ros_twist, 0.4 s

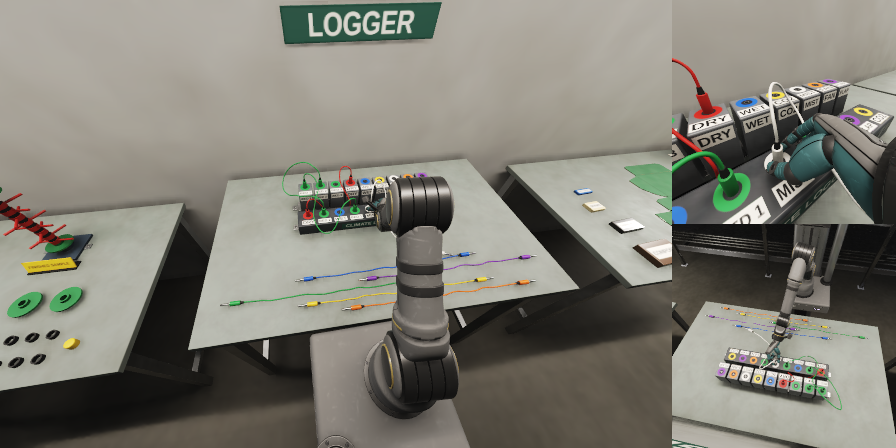R 596 -80 916, 58 40 -71, 57 -82 0, 8, tips 14 26 104, 13 56 105, 6 37 54. Base. Camera 16 147 1546, 63 -10 -77, -16 -99 0

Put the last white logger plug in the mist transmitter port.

twist: {linear: {x: -0.027, y: -0.021, z: 0.026}, angular: {x: 0.00, y: 0.00, z: 0.00}}
gripper: {position: 0.014}
thumb: {thumb_x: -0.002, thumb_y: -0.004, thumb_z: 0.000}
index: {index_x: -0.001, index_y: -0.002, index_z: 0.000}
middle: {middle_x: -0.002, middle_y: -0.001, middle_z: 0.012}
cmd_vel: {linear: {x: 0.000, y: 0.000}, angular: {z: 0.000}}
